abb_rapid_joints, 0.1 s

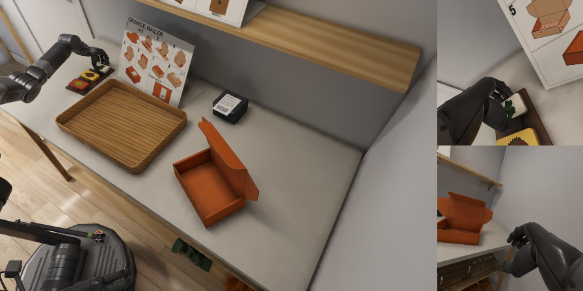R joints 53 76 -72 130 4 -30 97, 457 -199 203, 43 45 -78, 86 6 50, 42, tips 15 19 124, 21 75 125, 4 76 125, -12 76 122, -27 78 109. L joints -14 49 67 54 36 -58 -6, 128 858 28, 0 0 -100, -44 -90 0, 49, tips 15 -14 124, 21 -75 125, 4 -81 126, -12 -75 122, -27 -75 109. Torso joints 306. Base. Camera 678 -361 894, 3 62 -78, 100 -4 1
T_ROB_R: MoveAbsJ [53.3,76.0,-71.7,130.1,3.5,-30.5,97.2], vmax, fine, tool0;
T_ROB_R: g_MoveTo 41.7;
T_ROB_R: Set_thumb [15.2,18.5,124.2];
T_ROB_R: Set_index [21.2,75.0,125.2];
T_ROB_R: Set_middle [4.4,75.5,124.9];
T_ROB_R: Set_ring [-12.4,75.7,121.6];
T_ROB_R: Set_little [-27.4,77.7,109.0];
T_ROB_L: MoveAbsJ [-14.0,49.2,67.3,54.3,36.1,-58.4,-6.3], vmax, fine, tool0;
T_ROB_L: g_MoveTo 49.2;
T_ROB_L: Set_thumb [14.8,-14.1,124.4];
T_ROB_L: Set_index [21.0,-75.3,125.4];
T_ROB_L: Set_middle [4.3,-81.3,125.6];
T_ROB_L: Set_ring [-12.4,-75.2,121.7];
T_ROB_L: Set_little [-27.2,-75.3,109.1];
Set_torso [306.5];
Set_base [0.0,0.0,0.0];

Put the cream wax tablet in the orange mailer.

T_ROB_R: MoveAbsJ [53.3,76.0,-71.7,130.1,3.5,-30.4,97.3], vmax, fine, tool0;
T_ROB_R: g_MoveTo 41.8;
T_ROB_R: Set_thumb [15.3,18.9,124.5];
T_ROB_R: Set_middle [4.4,75.6,124.9];
T_ROB_R: Set_ring [-12.3,75.7,121.6];
T_ROB_R: Set_little [-27.5,77.8,109.0];
T_ROB_L: MoveAbsJ [-14.4,49.0,67.7,55.3,35.9,-59.1,-5.8], vmax, fine, tool0;
T_ROB_L: g_MoveTo 31.6;
T_ROB_L: Set_thumb [15.8,-32.1,121.4];
T_ROB_L: Set_index [21.0,-65.3,123.5];
T_ROB_L: Set_middle [4.3,-72.3,123.6];
T_ROB_L: Set_ring [-12.0,-72.3,121.6];
T_ROB_L: Set_little [-27.2,-73.3,109.1];
Set_base [0.2,-0.2,0.0];
